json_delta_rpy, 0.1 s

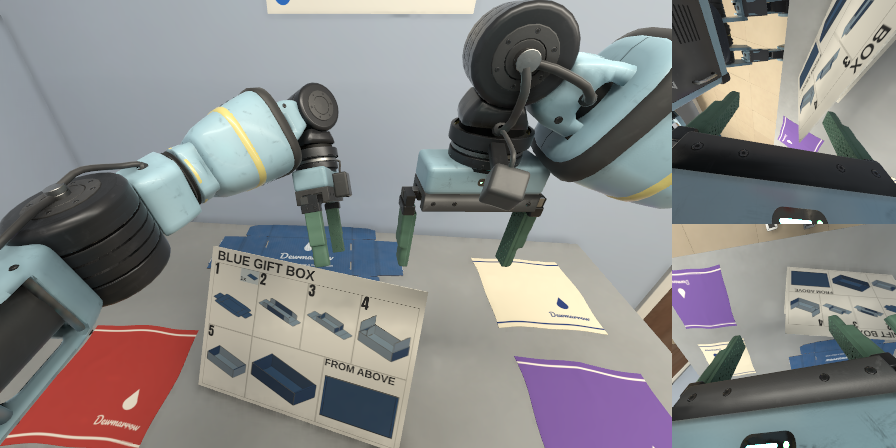R 410 -138 419, 0 0 -100, 0 100 0, 110. L 494 10 353, -53 -16 -83, 85 -19 -50, 110. Base. Head 0 35. Camera 131 1 657, 82 0 -57, 0 -100 0

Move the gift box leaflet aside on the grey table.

{"base": {"forward": 10.3, "left": 13.8, "turn_left": -1.1}}
